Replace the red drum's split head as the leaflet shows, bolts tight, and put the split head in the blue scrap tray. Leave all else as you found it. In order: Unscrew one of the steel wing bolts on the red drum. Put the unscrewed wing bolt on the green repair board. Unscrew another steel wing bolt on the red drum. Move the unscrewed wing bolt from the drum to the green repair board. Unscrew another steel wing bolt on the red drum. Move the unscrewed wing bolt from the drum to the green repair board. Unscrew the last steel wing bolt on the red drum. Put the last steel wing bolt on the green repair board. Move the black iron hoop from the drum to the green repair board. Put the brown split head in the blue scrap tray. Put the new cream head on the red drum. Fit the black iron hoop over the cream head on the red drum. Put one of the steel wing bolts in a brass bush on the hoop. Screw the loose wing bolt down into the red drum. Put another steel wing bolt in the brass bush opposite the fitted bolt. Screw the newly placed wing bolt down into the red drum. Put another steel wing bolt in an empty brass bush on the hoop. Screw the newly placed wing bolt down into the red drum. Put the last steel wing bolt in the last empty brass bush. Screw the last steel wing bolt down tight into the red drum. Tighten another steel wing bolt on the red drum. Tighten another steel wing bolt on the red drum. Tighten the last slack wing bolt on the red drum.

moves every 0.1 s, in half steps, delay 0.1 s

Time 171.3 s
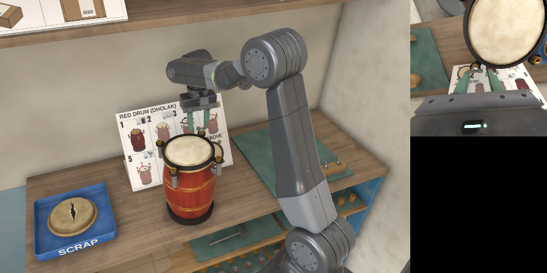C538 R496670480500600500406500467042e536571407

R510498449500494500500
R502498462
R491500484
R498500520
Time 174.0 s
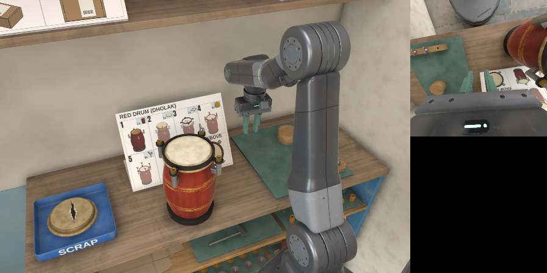C538 R546678483500600499404500471025e555567407

R612568510502506498500
R612570510502506498500
R612570512500506500500
R612570512500506500500
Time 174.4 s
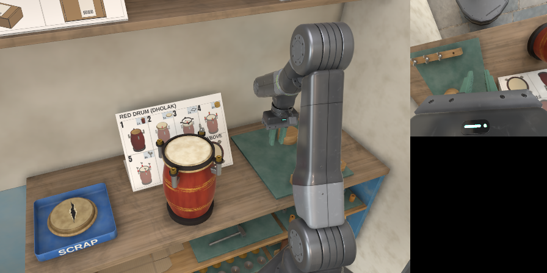C538 R570693486500600499403500475025e562572419

R612570512500506498500
R610570512500506498500
R602566512502506498500
R592560510502506498500
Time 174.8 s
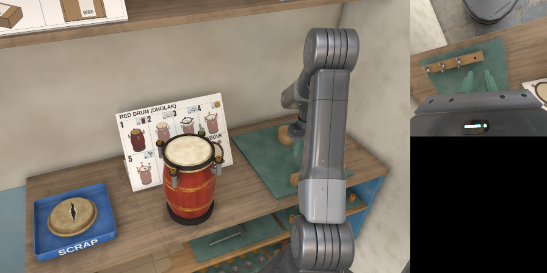C538 R594708489500600500402500479025e573580432

R574552507500504498500
R554542505500504498500
R528532504
R508522500
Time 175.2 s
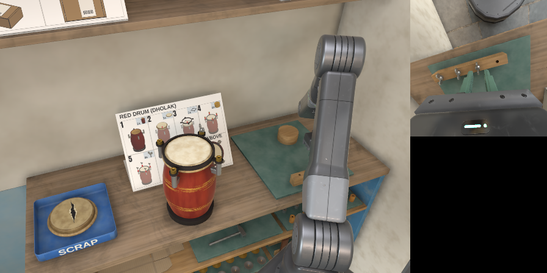C538 R606718491500600500402500482025e581587439

R500510498
hold
R498500498
hold
hold
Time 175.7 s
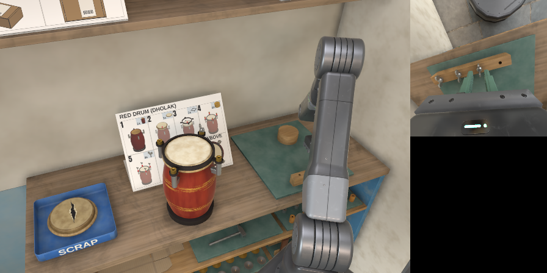C538 R606720491500600500402500482025e581588440

hold
R500498498
R500500498500498500500
R498514498500490500500
R498528500500486500500
R498532500500488500500
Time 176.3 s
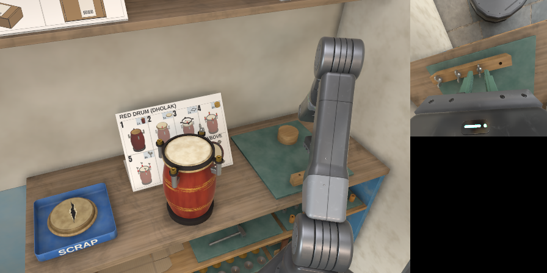C538 R606722491500600500403500478025e581590442

R498524498
R498514498
hold
hold
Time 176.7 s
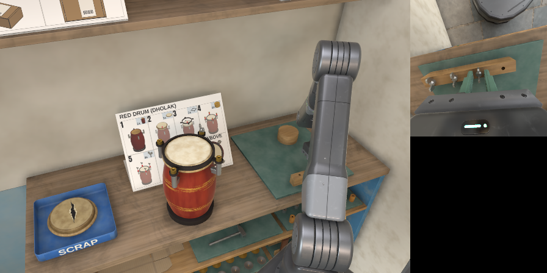C538 R606727491500600500403500474025e581592445

R500498498500500500475
hold
hold
hold
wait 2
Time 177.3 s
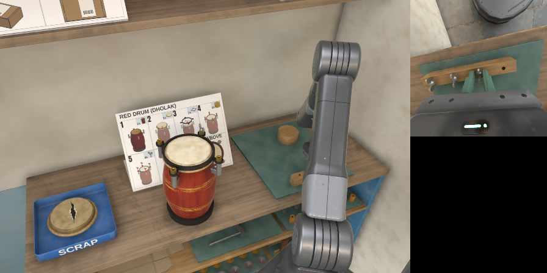C538 R606727491500600499403500474013e581592445

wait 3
R498498498
hold
hold
R498498498
hold
hold
R500484498
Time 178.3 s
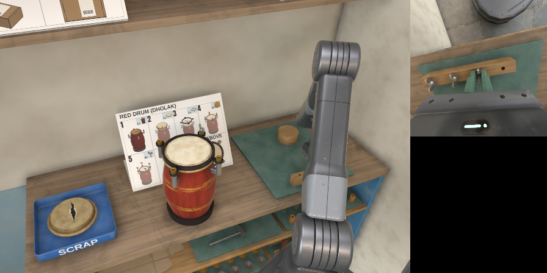C538 R606727491500600499403500474012e581592445

R500470498
R498462498
R498460498
R495454497500498500500
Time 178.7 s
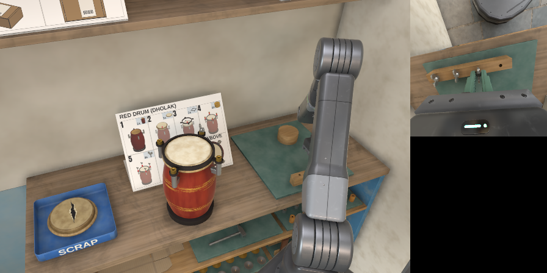C538 R606720491500600500403500474012e580587440

R486450491500492500500
R457436479500478500500
R427422467500462500500
R412416460500454500500
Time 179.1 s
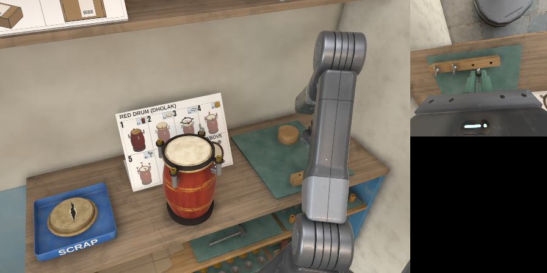C538 R597706487501600500409501459012e574578429

R409416457500452500500
R408416459500452502500
R406416459500452502500
R407418457500450502500
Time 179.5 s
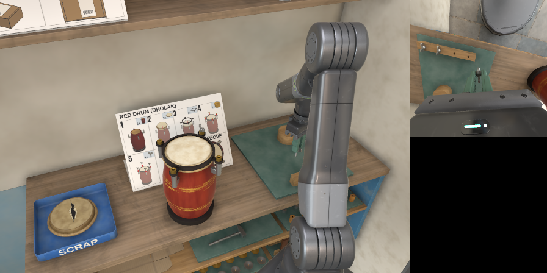C538 R577688478501600501430501429012e565567410

R407418457500450500500
R406418459498450500500
R406418459498450502500
R408418459500450502500
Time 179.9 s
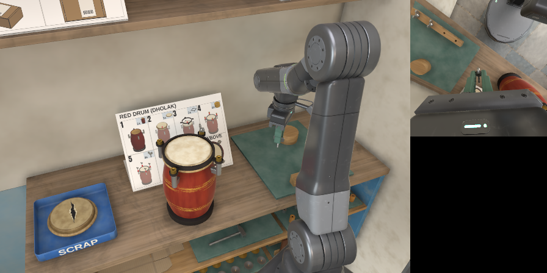C538 R557670469501600500461501408012e562562391

R409418457500448502500
R407420457498444502500
R403428456498442502500
R395452452500438500500
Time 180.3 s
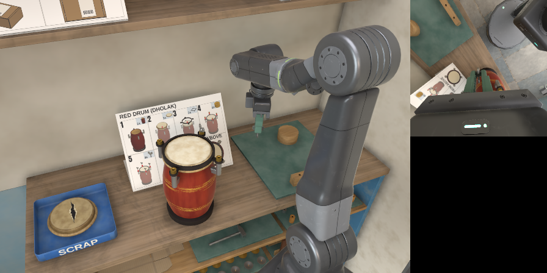C538 R537653459501600500501500400012e563560378

R386478448500432500500
R382500448500430502500
R382516448498432502500
R382524448498434502500
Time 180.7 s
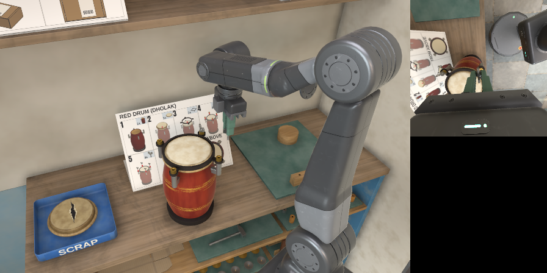C538 R512652448501600501550500413012e560560376

R382528450500436502500
R389528451500440502500
R401526455500444502500
R420522463500454502500
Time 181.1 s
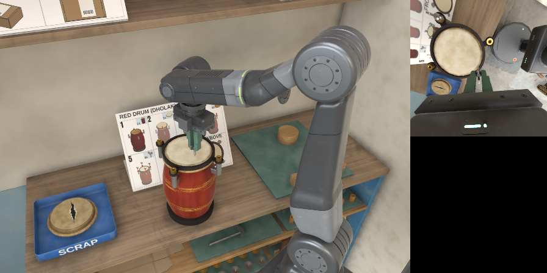C538 R489658437501600501583500444012e551561379

R437516471500464502500
R457510481498476502500
R474506489498486502500
R489504496500494502500
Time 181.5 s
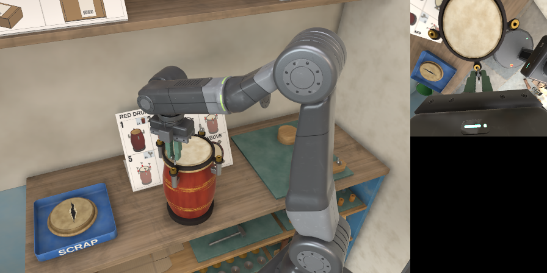C538 R479660432500600500592500461012e545562380

hold
hold
hold
R502498498
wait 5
R504500501
hold
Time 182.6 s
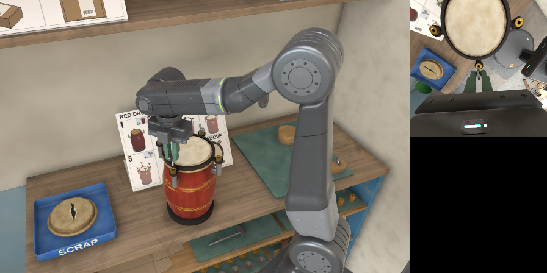C538 R478661432499600500592501462012e545562380

hold
hold
R502504500
R500510500
R500512498
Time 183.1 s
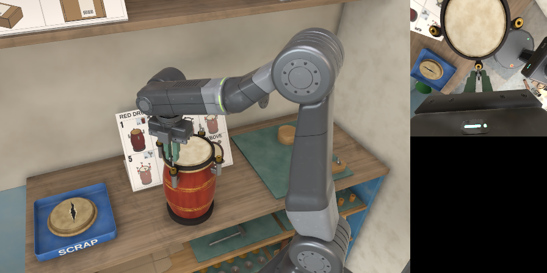C538 R478662432500600500592501462012e544563381

R500512498
R502514498
R502514498
hold
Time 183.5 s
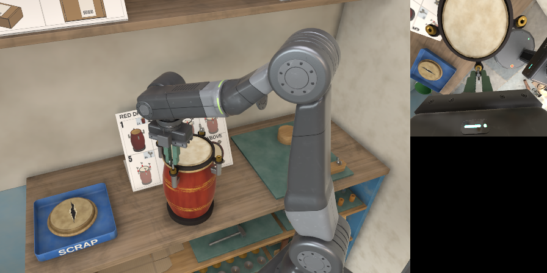C538 R478665432500600500592500462012e543563381

R500502500
hold
hold
R502504498
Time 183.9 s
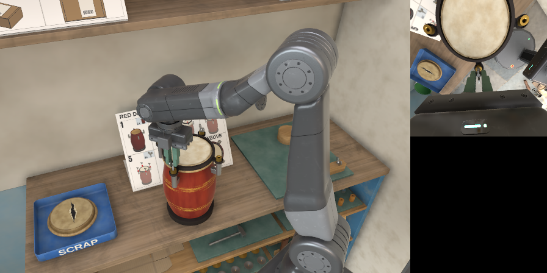C538 R478666432499600500592501462012e543563381

R504512499
R502518498
R502518498
R502512498
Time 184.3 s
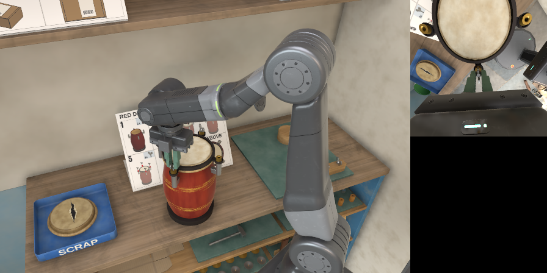C538 R478669432500600500592500462012e541563382

hold
hold
R502500500500500500530
hold
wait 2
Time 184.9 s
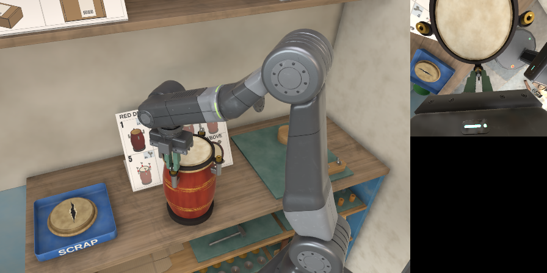C538 R478670432500600500592500462029e541564382

hold
hold
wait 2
R520498514
R536496526
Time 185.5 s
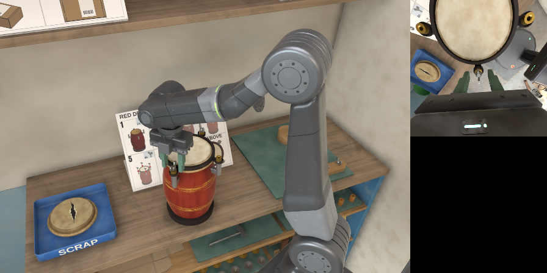C538 R479670432500600500593500462042e541563382

R539496520500498500500
R532498504500494500500
R536500485500494500500
R539500469500494500500
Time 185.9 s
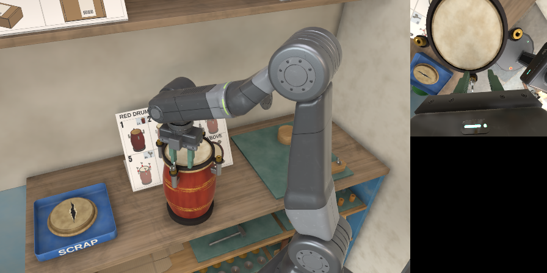C538 R486669436499600500593501464042e546562381

R521500466500494500500
R496498469500494498500
R481500463500494498500
R478500459500492500500
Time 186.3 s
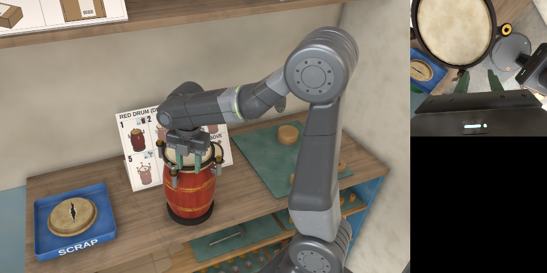C538 R489669429500600500595500468042e549561378

R477500471500492500500
R475498491500494500500
R465500513500494502500
R460500527500494502500
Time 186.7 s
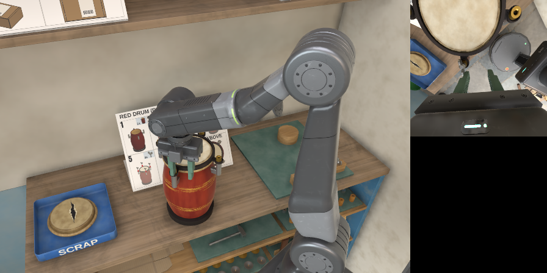C538 R484670424500600501596500473042e546562378

R479500533500494500500
R503500533500494500500
R518498540500494502500
R521498545500494502500
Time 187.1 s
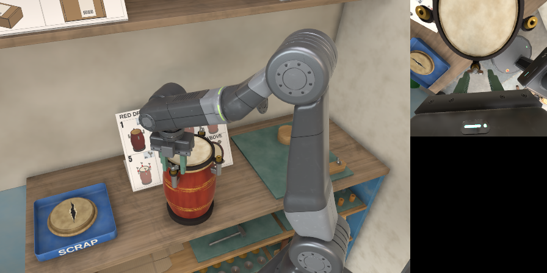C538 R480670431500600500598500478042e542563382

R524500533500494500500
R526500513502494498500
R538498491502494500500
R545498479500494500500
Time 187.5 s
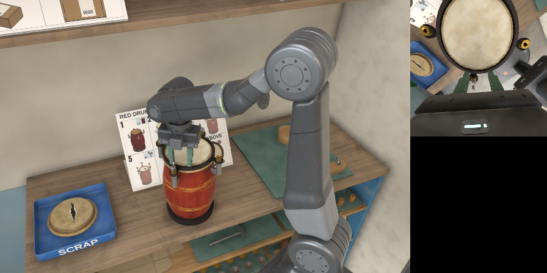C538 R485670437500600500598500482042e545563382

R529498469500494500500
R503500466500494500500
R488500459500494500500
R484500456500494500500
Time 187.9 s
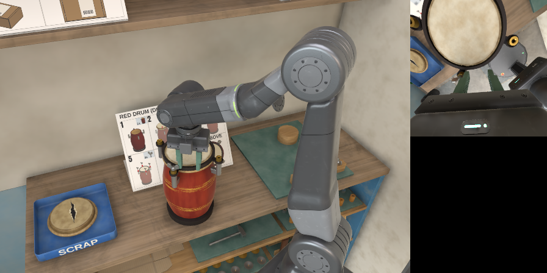C538 R489670431499600501599501487042e549561379

R482498468500494500500
R476498487500494500500
R464500505498494500500
R458500518498494500500
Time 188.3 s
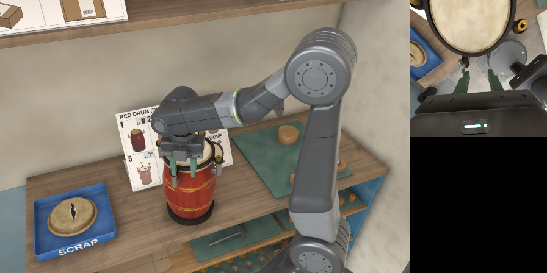C538 R485670426500600501600500491042e546562379

R472500527500494502500
R497500534500494502500
R510498543500494500500
R512498549500494500500
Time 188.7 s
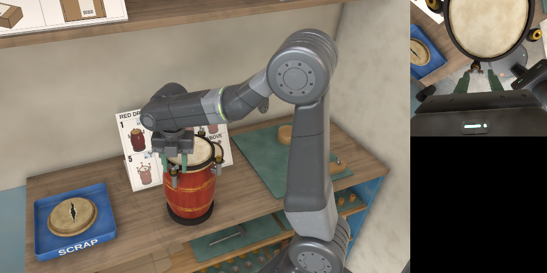C538 R480670431500600500600500496042e542563382

R517500538502494500500
R525500517502494500500
R539498498500494500500
R548498485500494500500
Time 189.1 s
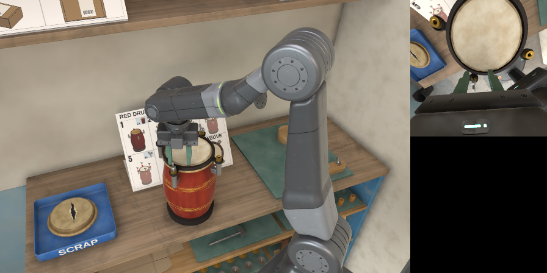C538 R484670438500600500600500501042e544563383

R534498474500494500500
R509500467500494500500
R496500458500494500500
R493500454500494500500
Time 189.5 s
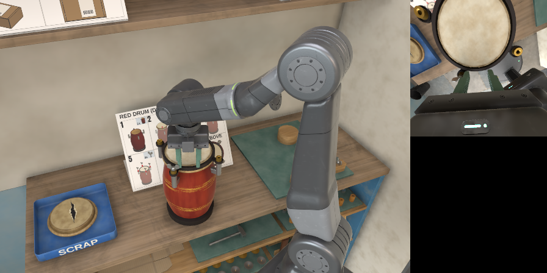C538 R489670433499600500600501505042e548562380

R489500463500494500500
R479500482500494500500
R464500499500494500500
R453500511498494500500
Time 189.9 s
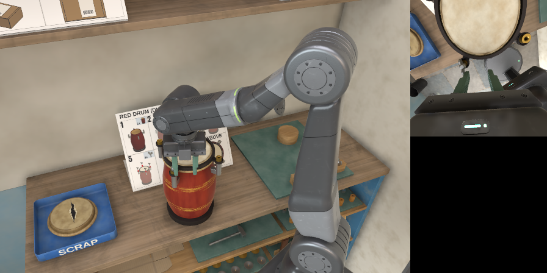C538 R486670427500600501600500509042e547562379

R469500522498494500500
R491500533500492502500
R501498543502494502500
R504498550500494500500
